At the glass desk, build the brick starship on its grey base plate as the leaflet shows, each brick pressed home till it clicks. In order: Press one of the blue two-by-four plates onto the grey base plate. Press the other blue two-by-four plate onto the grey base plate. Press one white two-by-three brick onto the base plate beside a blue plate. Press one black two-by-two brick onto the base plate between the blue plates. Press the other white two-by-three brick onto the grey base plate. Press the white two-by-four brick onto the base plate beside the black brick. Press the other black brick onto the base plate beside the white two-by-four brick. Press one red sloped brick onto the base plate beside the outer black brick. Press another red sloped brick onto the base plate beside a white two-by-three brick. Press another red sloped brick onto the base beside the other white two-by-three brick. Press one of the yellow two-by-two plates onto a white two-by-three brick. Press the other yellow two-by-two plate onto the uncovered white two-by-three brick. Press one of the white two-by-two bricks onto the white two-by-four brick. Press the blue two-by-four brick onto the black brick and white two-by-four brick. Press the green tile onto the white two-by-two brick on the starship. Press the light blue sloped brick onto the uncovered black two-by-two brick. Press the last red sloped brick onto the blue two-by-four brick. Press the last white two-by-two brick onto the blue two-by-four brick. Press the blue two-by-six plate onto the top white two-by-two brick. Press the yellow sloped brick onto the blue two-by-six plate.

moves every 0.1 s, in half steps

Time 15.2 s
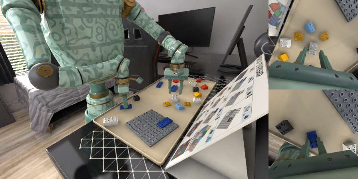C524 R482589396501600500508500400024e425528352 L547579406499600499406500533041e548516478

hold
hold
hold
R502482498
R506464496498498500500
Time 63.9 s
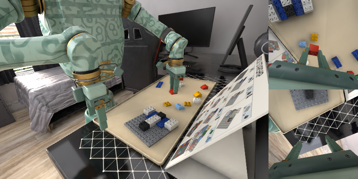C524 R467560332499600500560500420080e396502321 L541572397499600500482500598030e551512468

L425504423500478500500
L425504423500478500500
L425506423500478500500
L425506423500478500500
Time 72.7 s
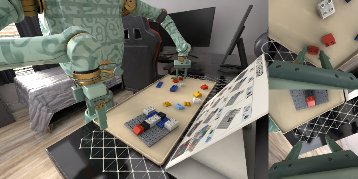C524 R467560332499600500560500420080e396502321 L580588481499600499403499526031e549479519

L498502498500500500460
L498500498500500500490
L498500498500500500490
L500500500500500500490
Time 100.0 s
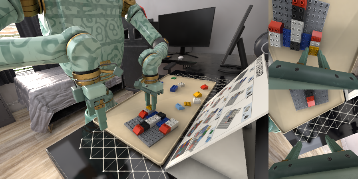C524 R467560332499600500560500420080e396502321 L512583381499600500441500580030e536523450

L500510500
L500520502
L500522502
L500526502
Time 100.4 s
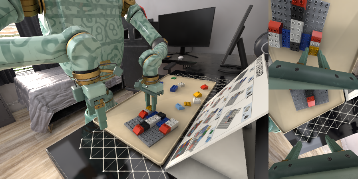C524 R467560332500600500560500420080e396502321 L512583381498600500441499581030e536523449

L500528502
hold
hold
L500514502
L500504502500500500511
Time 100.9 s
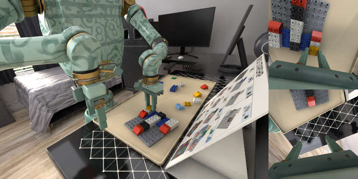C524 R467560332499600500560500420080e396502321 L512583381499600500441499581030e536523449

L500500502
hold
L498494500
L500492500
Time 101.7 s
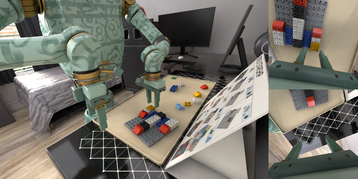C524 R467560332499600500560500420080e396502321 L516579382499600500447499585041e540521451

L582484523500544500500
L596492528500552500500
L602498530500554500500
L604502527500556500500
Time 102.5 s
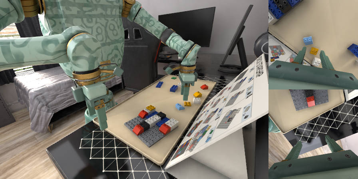C524 R467560332499600500560500420080e396502321 L556579393499600500518500598047e551512464

L531504510500518500500
L512502505500508500500
L504500502
hold
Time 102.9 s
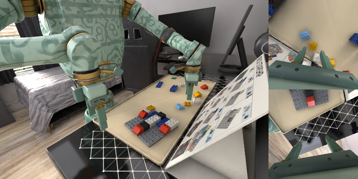C524 R467560332499600500560500420080e396502321 L561580394499600500526500596047e551511464

hold
hold
hold
L498518500
L500536500
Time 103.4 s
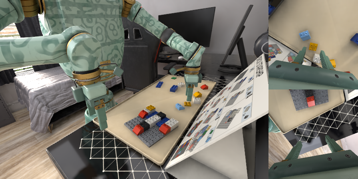C524 R467560332499600500560500420080e396502321 L561582394499600500526500597047e551512464

L500542500
L502540502
L500528502
L498516500500500498460
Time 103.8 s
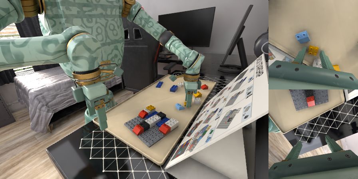C524 R467560332499600500560500420080e396502321 L561590394499600500526500597047e548515462

L498506500500500498460
L498500500498500500464
hold
L500500502500500500500
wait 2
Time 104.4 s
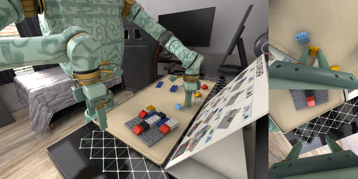C524 R467560332499600500560500420080e396502321 L561590394499600500526500597030e548515462

hold
hold
L498474496500498500500
L491450491500494500500
L480450475500482500500
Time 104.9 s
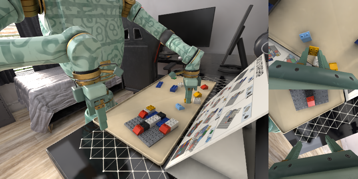C524 R467560332499600500560500420080e396502321 L560584393499600500522500597030e549514463

L467462458500470500500
L452472435500460500500
L441482422500450500500
L437490416500446500500
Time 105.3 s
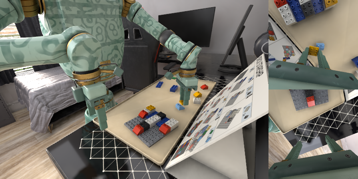C524 R467560332499600500560500420080e396502321 L549578378499600500489500599030e547514452

L434494414500444500500
L435498416500444500500
L439502420498446500500
L450506435498456500500
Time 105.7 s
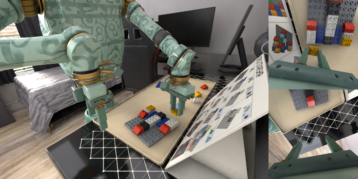C524 R467560332499600500560500420080e396502321 L535579360498600500451499587030e537514434

L463508452498468500500
L478506473500482500500
L491502489500492500500
L498500496
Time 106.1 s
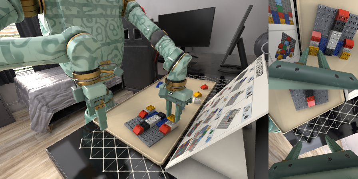C524 R467560332499600500560500420080e396502321 L531580355498600500441499580030e531513426

hold
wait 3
L500506502
L500514502
L500516502
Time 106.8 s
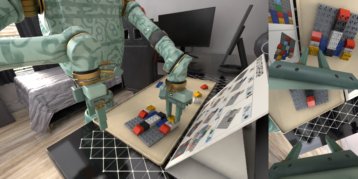C524 R467560332499600500560500420080e396502321 L531582355498600500441499581030e530513426

L500512502
L502506502
L504504504
L502504504
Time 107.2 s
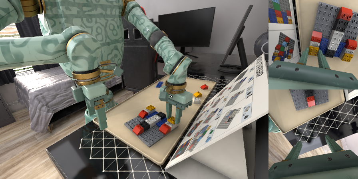C524 R467560332499600500560500420080e396502321 L531583355498600500441499581030e530513426

L498504504
L498502500
hold
L500510500
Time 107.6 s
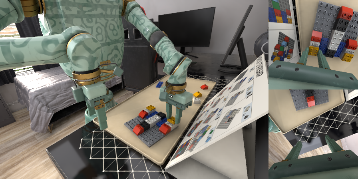C524 R467560332499600500560500420080e396502321 L531583355498600500441499581030e530513426

L500520500
L500522500
L500526502
L500528502
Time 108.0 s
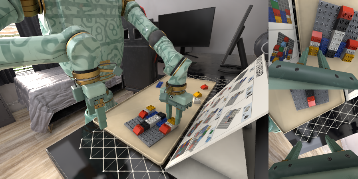C524 R467560333500600500560500420080e396502321 L531584355498600500441499581030e529513425

hold
hold
L498516502
L498504502498498498511
L498500500
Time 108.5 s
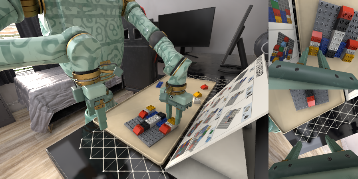C524 R467561332499600500560500420080e396502321 L531584355498600500440499580033e530514426

hold
L500496500
L500492502
L504482506500498500500
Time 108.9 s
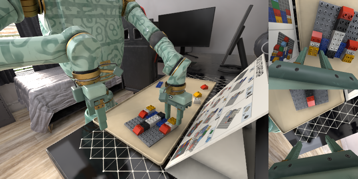C524 R467560332499600500560500420080e396502321 L531583355499600499440500580041e530514426

L511474511500496500500
L526472526500490500500
L541478542500484500506
L556486559500478502500
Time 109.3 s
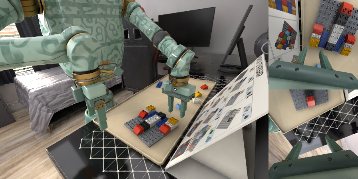C524 R467560332499600500560500420080e396502321 L537578361499600499435500576047e536514433

L569490570500472502500
L573496576500470500500
L575500577500468500500
L575504577502468500500
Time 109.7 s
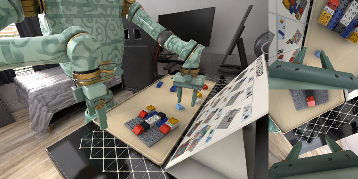C524 R467560332499600500560500420080e396502321 L552577376499600499419500559047e545514449

L575506577502470500500
L571508574500472500500
L566508568500472500500
L554506555500478500500
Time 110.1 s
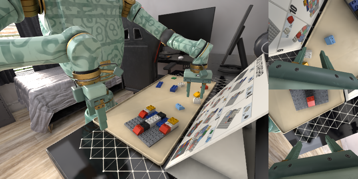C524 R467560332499600500560500420080e396502321 L568579392499600499408500540047e550513462

L539506540500484500500
L521504523
L509502511500496500500
hold
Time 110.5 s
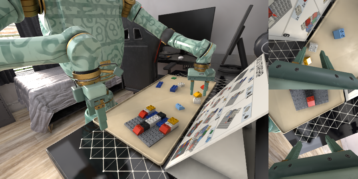C524 R467560332499600500560500420080e396502321 L574580398499600498405499532047e551512466

hold
hold
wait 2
L500512500
L500526500
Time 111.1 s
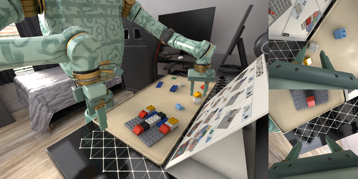C524 R467560332499600500560500420080e396502321 L574581398499600499405499532047e551512466

L498532502
L500530502
L500522502
L498512500500500500460
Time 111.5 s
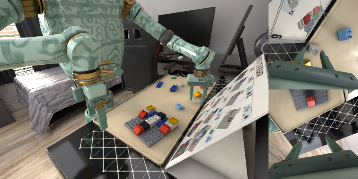C524 R467560332499600500560500420080e396502321 L574587398499600499405499532047e549514464

L498504498500500500460
L500500498500500498460
L500498500500500498490
L500498500500500500490
L500500500500500500490
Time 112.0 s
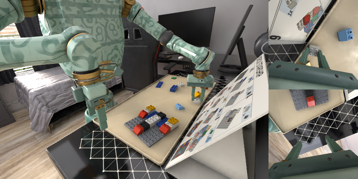C524 R467560332499600500560500420080e396502321 L574588398499600499405500532030e549515464

hold
hold
hold
L492470497
L481446491500504500500
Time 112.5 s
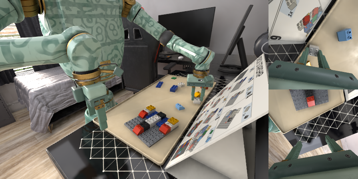C524 R467560332499600500560500420080e396502321 L573585397500600499405500532030e549514464

L463446478500510500500
L444458465500516502500
L425470453500520502500
L412480445502524500500
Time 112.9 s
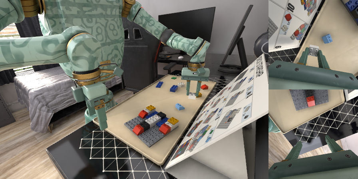C524 R467560332499600500560500420080e396502321 L562576391499600499409500542030e550513462

L406488442500524500500
L406494442500524500500
L406500444500524502500
L406502444500526502500
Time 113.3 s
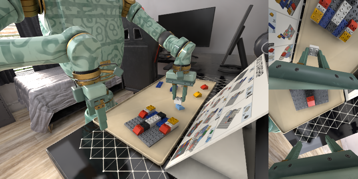C524 R467560332499600500560500420080e396502321 L541575378499600500419499558030e544516451

L406504444500526500500
L408506446498524500500
L408508446498524500500
L412508447500524500500
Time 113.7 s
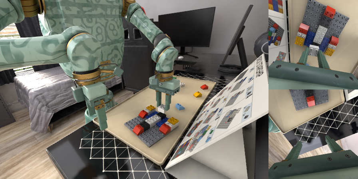C524 R467560332499600500560500420080e396502321 L521576366498600499431499573030e535518437

L427506455500520500500
L446504467498514500500
L469502482498508500500
L486502493
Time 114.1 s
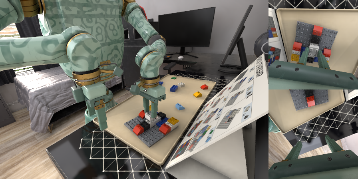C524 R467560332499600500560500420080e396502321 L509577358499600499440500580030e527518429

hold
hold
hold
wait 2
L502506502
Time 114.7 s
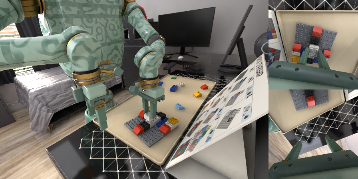C524 R467560332499600500560500420080e396502321 L508578358498600499440500580030e527518429

L502512502
L500514502
L500512500
L502506502
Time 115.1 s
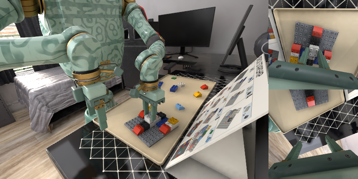C524 R467560332499600500560500420080e396502321 L509580358498600500440499580030e526518429

L504504502
L502504504
L500504504
L500504502
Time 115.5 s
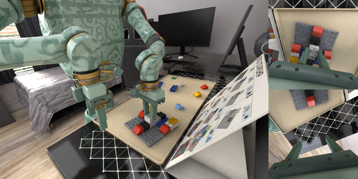C524 R467560332499600500560500420080e396502321 L509580358498600499440500580030e527518429

L500506500
L502514500
L502522502
L502530502
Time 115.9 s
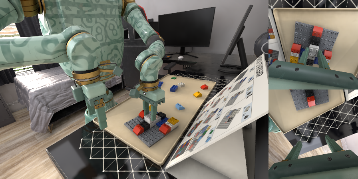C524 R467560332500600500560500420080e396502321 L509580358499600500440499580030e526518428

L502536502
L502536502498500500500
hold
hold
hold
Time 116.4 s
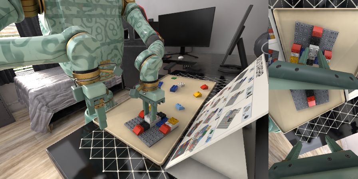C524 R467560333500600500560500420080e396502321 L509580358499600500441500580030e526518428

L500518502
L500502500
hold
L498504500498500500500
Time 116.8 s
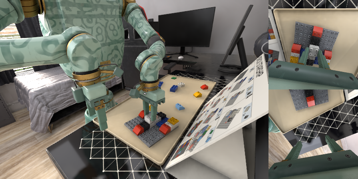C524 R467560332499600500560500420080e396502321 L509580358498600500441499580030e526518429

L500504504
L502504506
L502504502
L502504500
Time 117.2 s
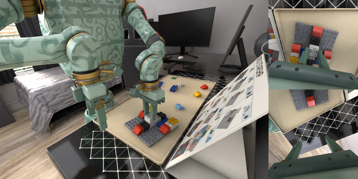C524 R467560332499600500560500420080e396502321 L509580358498600499441500580030e527519429

L500504500
L498504502
L500504500
hold
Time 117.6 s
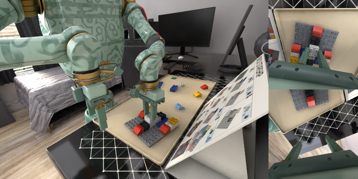C524 R467560332499600500560500420080e396502321 L509580358499600499441500580030e526518429

L500504502
hold
hold
L502506502
L502514502
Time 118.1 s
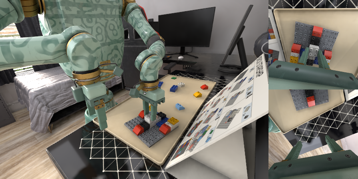C524 R467560332499600500560500420080e396502321 L509580358498600499441500580030e526518429

L502522502
L500530502
L500536502
L502538502
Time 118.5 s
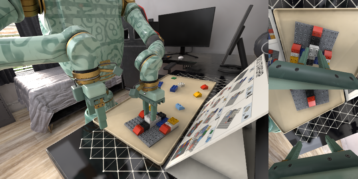C524 R467560333500600500560500420080e396502321 L509580358499600499441500581030e526518428

hold
hold
L500518502
L500502500
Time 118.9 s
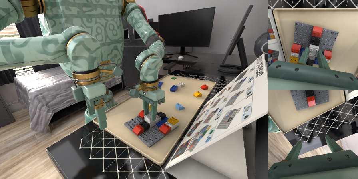C524 R467561332499600500560500420080e396502321 L509580358499600499441500581030e526518428

L498502500498500500500
L498504500
L500504502
L504504504
